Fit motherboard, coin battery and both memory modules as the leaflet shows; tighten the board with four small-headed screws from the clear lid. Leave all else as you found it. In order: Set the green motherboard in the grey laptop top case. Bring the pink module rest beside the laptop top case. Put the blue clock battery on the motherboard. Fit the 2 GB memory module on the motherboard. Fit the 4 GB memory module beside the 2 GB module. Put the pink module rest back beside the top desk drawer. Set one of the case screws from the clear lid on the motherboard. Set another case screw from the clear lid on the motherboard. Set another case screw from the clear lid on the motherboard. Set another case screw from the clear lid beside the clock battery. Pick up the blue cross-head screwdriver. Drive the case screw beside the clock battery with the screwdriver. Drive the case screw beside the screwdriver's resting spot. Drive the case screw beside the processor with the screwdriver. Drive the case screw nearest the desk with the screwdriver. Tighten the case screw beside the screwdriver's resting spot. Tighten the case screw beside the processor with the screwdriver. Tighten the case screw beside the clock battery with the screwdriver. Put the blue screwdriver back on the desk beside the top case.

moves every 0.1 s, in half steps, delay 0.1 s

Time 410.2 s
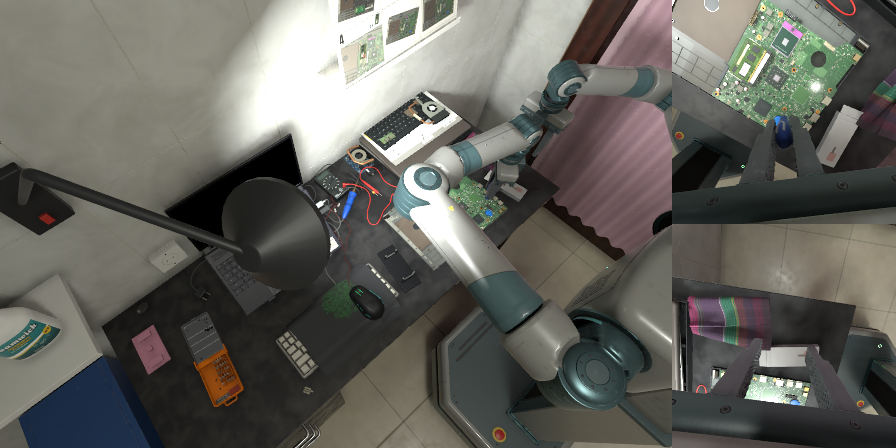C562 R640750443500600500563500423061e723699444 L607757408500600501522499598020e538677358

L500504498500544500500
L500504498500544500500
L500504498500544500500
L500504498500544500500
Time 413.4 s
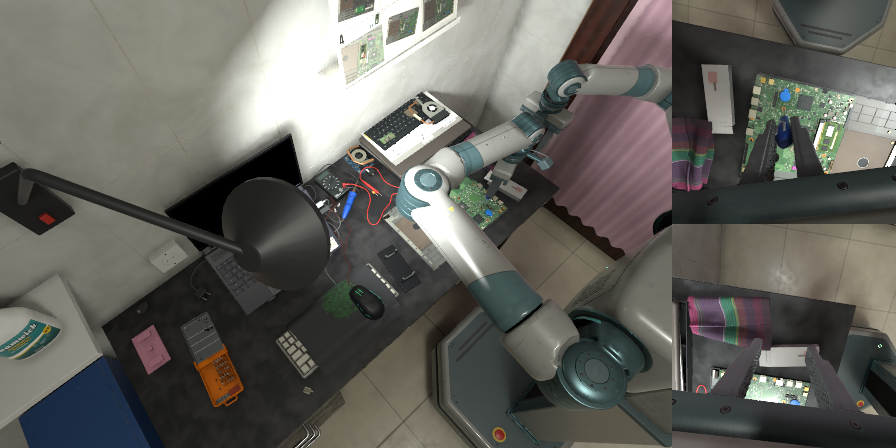C562 R640750443500600500563500423061e723698444 L608757408500600499442499419020e540680359

L499504496500594500500
L497504496500594498500
L497504496500596498500
L497504496500596498500e498504498
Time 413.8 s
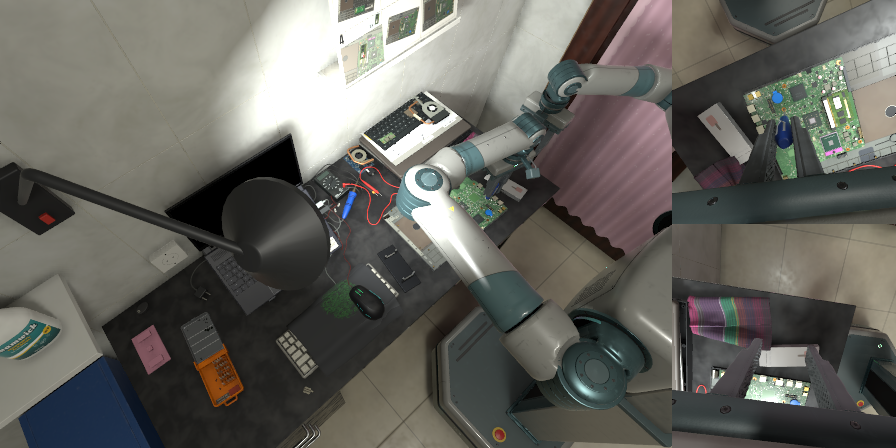C562 R640750443500600500563500423061e723698444 L608757408499600499406499465020e540680359

L497504496502596500500
L497504496502594500500
L497504496500594500500
L498504498500590498500
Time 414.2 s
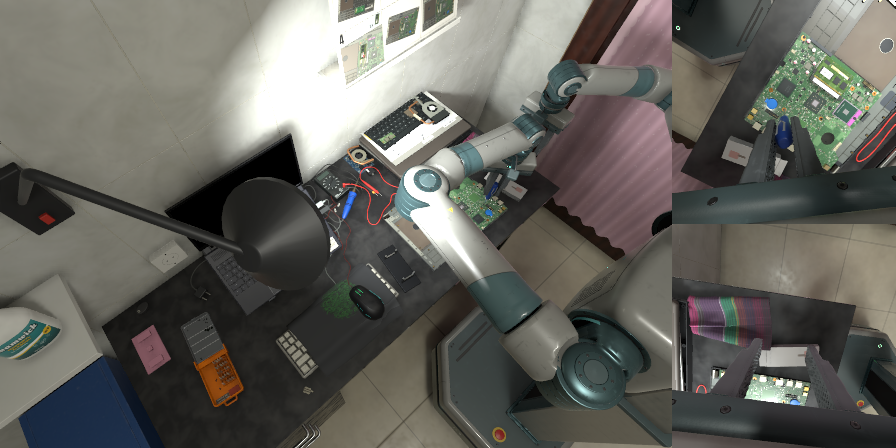C562 R640750443500600500563500423061e723699444 L608757407499600500403499523020e539680359

L498504498500564498500
hold
hold
hold
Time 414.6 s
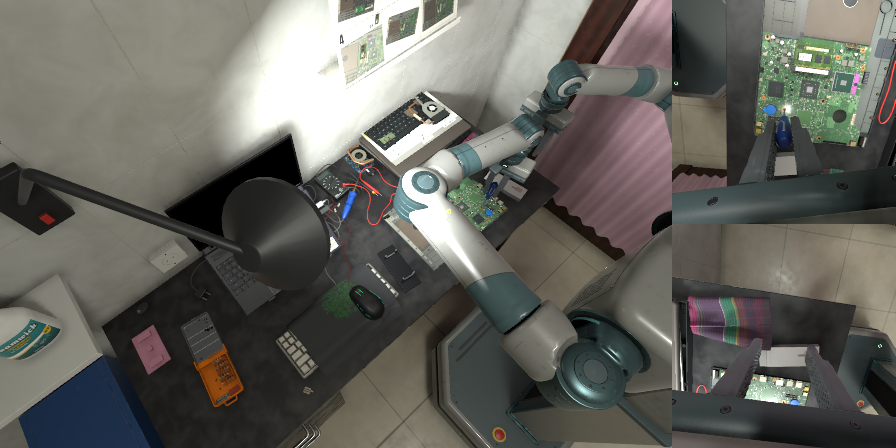C562 R640750443500600500563500423061e723699444 L607757407500600500421500561020e538681358

hold
L500498498
L500494498500492500500
L502492498500454500500
L502492498500408500500
